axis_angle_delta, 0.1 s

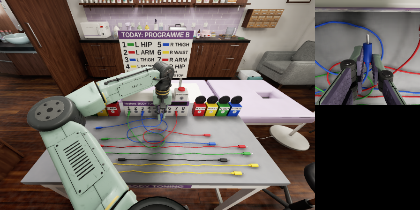R 693 -23 77, 2 0 -100, -1 -100 0, 12. Base. Head 0 39. Camera 242 -1 512, 78 0 -63, 0 -100 0

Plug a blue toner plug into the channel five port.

position: 1.6 -0.9 -1.9; rotation: -0.44 -0.86 0.28 0.5; gripper: 0.0
base: 0.0 0.0 0.0
